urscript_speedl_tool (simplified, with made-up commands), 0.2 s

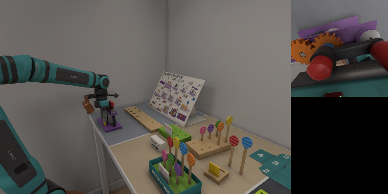R -265 420 914, -1 100 -1, 49 0 -87, 39. Base. Camera 1281, -1 31 95, 100 4 0

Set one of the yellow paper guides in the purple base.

speedl(in_tool([-0.002, 0.001, 0.004, 0.00, 0.00, 0.00]), a=5)
rq_move(183)
set_base([0.000, 0.000, 0.00])
